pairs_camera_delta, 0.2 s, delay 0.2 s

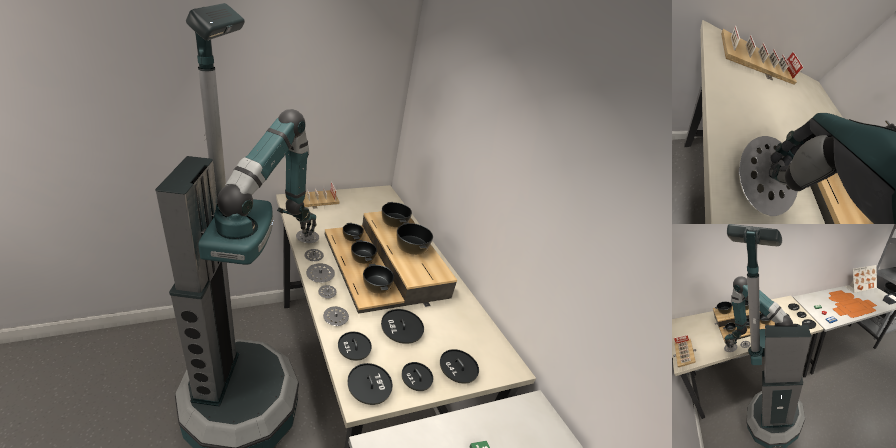R -129 40 1878, -7 82 57, 56 -44 70, 4, tips 15 36 124, 24 53 125, 6 57 126. Base. Camera 1151, 7 -82 -57

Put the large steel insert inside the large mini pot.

position x=+68 y=-55 z=-30 rotation rx=-0.4 ry=+5.0 rz=+3.4 grip=-4 thumb thumb_x=+0 thumb_y=+8 thumb_z=-3 index index_x=-1 index_y=-3 index_z=-1 middle middle_x=-1 middle_y=-5 middle_z=-3 | base forward=+0 left=+0 turn_left=+0.0
